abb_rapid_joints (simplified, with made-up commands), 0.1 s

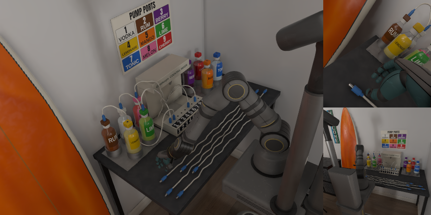R joints -19 30 20 120 80 -27 -50, 442 239 79, 2 10 -99, 100 -4 1, 24, tips 13 21 104, 20 58 105, 5 58 105. Torso joints 578. Base. Camera -172 797 1072, 56 -55 -62, -75 -65 -11
MoveAbsJ [-19.4,30.2,19.9,120.1,80.5,-27.3,-50.0], v10, fine, tool0;
g_MoveTo 23.8;
Set_thumb [13.1,21.4,104.4];
Set_index [20.4,58.0,105.2];
Set_middle [5.0,57.7,105.3];
Set_torso [577.7];
Set_base [0.0,0.0,0.0];

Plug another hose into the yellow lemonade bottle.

MoveAbsJ [-19.0,30.8,19.7,119.7,79.8,-26.0,-50.6], v30, fine, tool0;
g_MoveTo 23.6;
Set_thumb [13.0,21.4,104.3];
Set_middle [5.0,57.2,105.2];
